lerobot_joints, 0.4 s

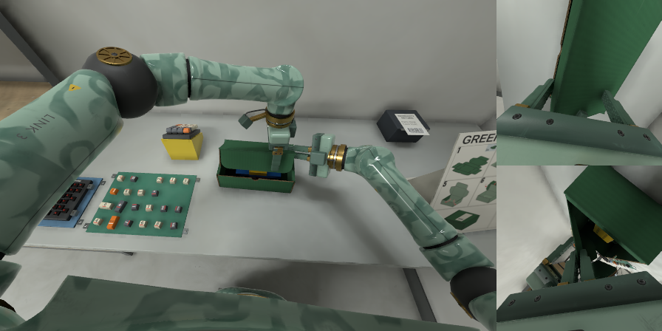R joints 30 32 -33 99 104 -52 -99, 516 -70 129, 35 88 -32, -59 -6 -81, 6. L joints 97 0 -106 67 126 -90 7, 505 -30 123, -6 -1 -100, 99 9 -6, 90. Torso joints 332. Base. Head 6 54. Camera 141 8 559, 58 6 -81, 11 -99 0
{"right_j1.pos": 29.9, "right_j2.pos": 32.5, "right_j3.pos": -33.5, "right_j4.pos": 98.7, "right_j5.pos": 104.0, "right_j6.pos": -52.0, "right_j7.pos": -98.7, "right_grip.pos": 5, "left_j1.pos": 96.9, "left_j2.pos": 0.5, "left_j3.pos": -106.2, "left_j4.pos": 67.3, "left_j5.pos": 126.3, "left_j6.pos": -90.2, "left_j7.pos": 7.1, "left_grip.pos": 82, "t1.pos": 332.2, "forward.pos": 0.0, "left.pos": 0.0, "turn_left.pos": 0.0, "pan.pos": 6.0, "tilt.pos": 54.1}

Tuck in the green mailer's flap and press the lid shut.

{"right_j1.pos": 28.4, "right_j2.pos": 35.6, "right_j3.pos": -31.5, "right_j4.pos": 100.7, "right_j5.pos": 108.1, "right_j6.pos": -53.2, "right_j7.pos": -99.9, "right_grip.pos": 15, "left_j1.pos": 96.2, "left_j2.pos": 0.4, "left_j3.pos": -105.8, "left_j4.pos": 66.6, "left_j5.pos": 126.2, "left_j6.pos": -90.8, "left_j7.pos": 4.3, "left_grip.pos": 82, "t1.pos": 332.0, "forward.pos": 0.0, "left.pos": 0.0, "turn_left.pos": 0.0, "pan.pos": 6.0, "tilt.pos": 54.1}
